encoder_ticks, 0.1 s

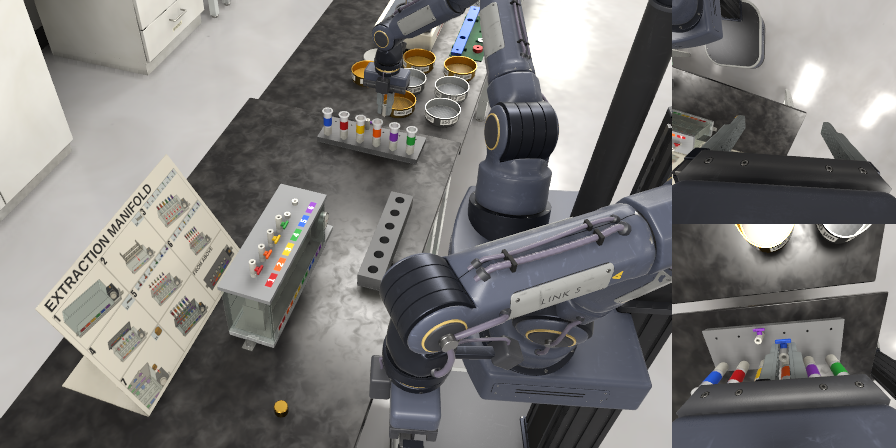R joints 77 43 29 81 -41 50 -107, 314 -628 98, 0 -1 -100, -96 27 0, 12. L joints -9 -11 -32 95 -25 87 -23, 281 448 432, 0 0 -100, 0 100 0, 110. Torso joints 573. Base. Camera 334 807 1115, 5 -70 -71, -100 -8 0
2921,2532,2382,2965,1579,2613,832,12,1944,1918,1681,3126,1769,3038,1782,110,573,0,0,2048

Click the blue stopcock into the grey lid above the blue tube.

2902,2472,2386,3006,1605,2633,890,0,1944,1918,1681,3126,1769,3038,1781,110,573,0,0,2048
